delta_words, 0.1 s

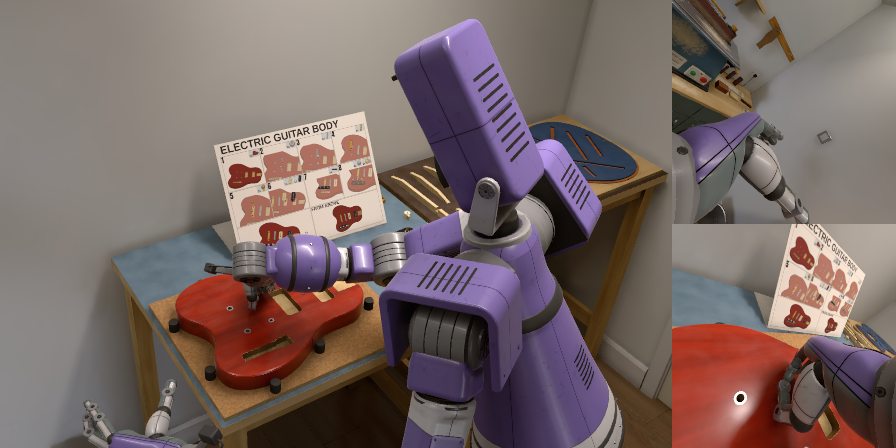R -121 1127 1277, -2 100 1, 20 0 98, 6, tips 16 32 106, 18 61 108, 7 45 62, -10 43 56. L -257 872 765, -29 -1 96, 95 -12 29, 96, tips 15 12 123, 21 -106 124, 4 -106 125, -13 -107 122. Base. Camera 1181, 3 58 81, 100 -5 0

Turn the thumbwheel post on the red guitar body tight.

R left 1 tipright 1 close 6t502504497i501495497m500499501r500499501 L right 0 B500500500
